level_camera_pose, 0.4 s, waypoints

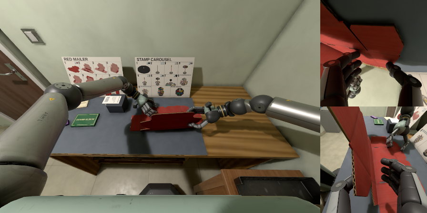R 163 486 338, -85 52 5, -2 -12 99, 35, tips 0 -27 145, 23 26 146, 0 26 146, -23 26 146. L -39 573 483, 75 61 -27, 18 20 96, 59, tips 0 39 145, 23 -40 146, 0 -37 147, -23 -37 147. Base. Head 0 48. Camera 608, 0 74 67, 100 0 0
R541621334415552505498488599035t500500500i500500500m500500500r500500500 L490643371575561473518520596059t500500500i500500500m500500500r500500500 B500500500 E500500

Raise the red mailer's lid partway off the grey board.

R541625350418556486500525597031t500504499 L490645370574561473518520596063t500502500i500499501m500498500r500498500
